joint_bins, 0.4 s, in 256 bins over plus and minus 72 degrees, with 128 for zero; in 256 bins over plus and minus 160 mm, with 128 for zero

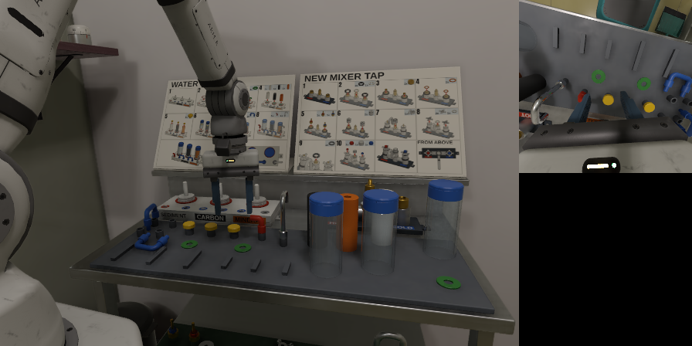R joints 6 28 116 0 37 -28, 525 -51 93, -1 0 -100, -37 93 1, 54. Torso joints 508. Camera -92 -338 343, 91 33 -25, 33 -94 -4

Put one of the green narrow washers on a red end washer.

132 134 133 130 116 120 123 128
